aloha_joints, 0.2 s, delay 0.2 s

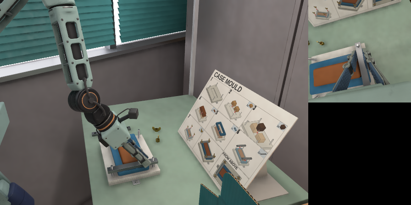R joints -9 40 -24 135 -33 -33 -150, 508 -71 60, 56 0 -83, 0 -100 0, 19. Torso joints 394. Base. Camera 341 -709 568, 28 86 -42, 95 -31 -1
[-0.164, 0.705, -0.410, 2.350, -0.582, -0.573, -2.610, 0.14, 0.394, 0.000, 0.000, 0.000]

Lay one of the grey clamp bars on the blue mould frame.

[-0.168, 0.715, -0.416, 2.356, -0.566, -0.600, -2.621, 0.32, 0.394, 0.000, 0.000, 0.000]
